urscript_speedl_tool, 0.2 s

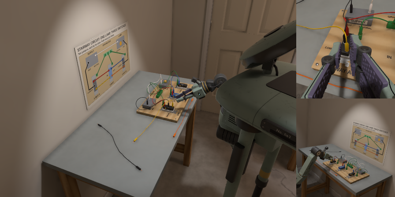R 163 717 1115, -85 51 10, 14 5 99, 15. Base. Camera 823, -1 54 84, 100 2 0

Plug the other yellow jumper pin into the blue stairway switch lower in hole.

speedl(in_tool([0.088, -0.014, -0.075, 0.32, -0.54, 0.45]), a=5)
rq_move(225)
set_base([0.000, 0.000, 0.00])
